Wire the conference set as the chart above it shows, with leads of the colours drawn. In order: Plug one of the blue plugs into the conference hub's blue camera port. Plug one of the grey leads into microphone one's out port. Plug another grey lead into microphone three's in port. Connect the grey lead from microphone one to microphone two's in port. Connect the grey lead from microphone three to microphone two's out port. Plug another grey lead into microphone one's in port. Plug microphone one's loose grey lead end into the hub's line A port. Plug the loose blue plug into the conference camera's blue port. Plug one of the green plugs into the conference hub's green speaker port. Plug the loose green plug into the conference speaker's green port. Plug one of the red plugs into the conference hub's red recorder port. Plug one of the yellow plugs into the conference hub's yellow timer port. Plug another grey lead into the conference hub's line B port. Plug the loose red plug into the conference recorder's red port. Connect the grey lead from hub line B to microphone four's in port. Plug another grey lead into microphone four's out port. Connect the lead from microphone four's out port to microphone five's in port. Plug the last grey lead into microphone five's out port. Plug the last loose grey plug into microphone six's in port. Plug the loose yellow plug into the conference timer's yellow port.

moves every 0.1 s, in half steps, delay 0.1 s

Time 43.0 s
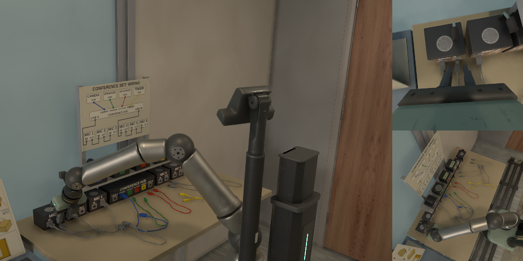C516 R384691598465587535571500571025e490609575

R497532497500510500500
R500524500
R500514500
hold
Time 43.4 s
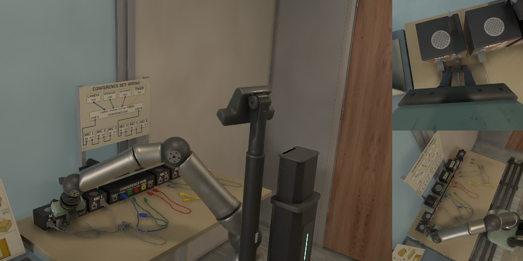C516 R384697598467587538576500565025e487612573

hold
hold
R500500500500500500475
hold
hold
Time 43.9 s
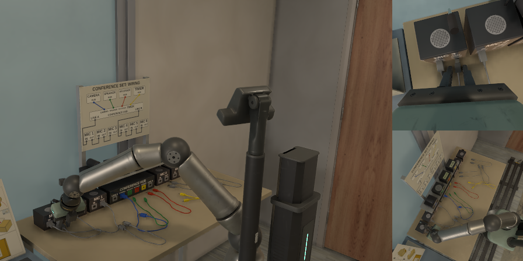C516 R384698598467587538576500565015e487612573

hold
R510492493
R529476478500496500500
R546462489500492500500
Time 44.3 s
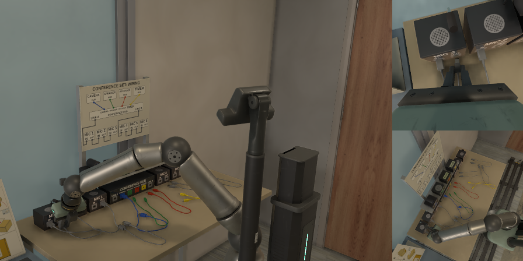C516 R385696597467587538575500566014e487611572

R554460527500490500500
R555470564499488499500
R556486581499486499500
R544508578500488500500
